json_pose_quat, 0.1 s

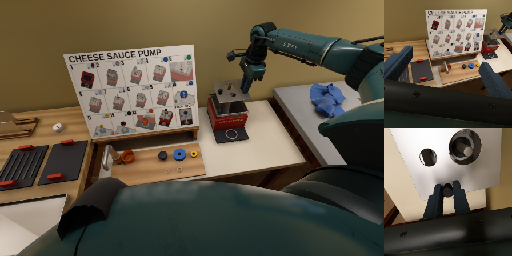R 505 -459 200, 1 3 -100, 96 -28 0, 17. L 292 295 532, 72 -56 -40, -63 -78 -6, 110. Base. Head -25 52. Camera 98 -32 642, 56 -26 -79, -42 -91 0
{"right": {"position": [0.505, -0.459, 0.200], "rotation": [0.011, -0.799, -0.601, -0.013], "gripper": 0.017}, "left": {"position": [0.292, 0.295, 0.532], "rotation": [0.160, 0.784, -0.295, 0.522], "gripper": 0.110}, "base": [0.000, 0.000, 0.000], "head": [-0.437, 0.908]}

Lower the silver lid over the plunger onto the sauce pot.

{"right": {"position": [0.505, -0.459, 0.183], "rotation": [0.010, -0.800, -0.600, -0.015], "gripper": 0.009}, "left": {"position": [0.291, 0.295, 0.532]}}
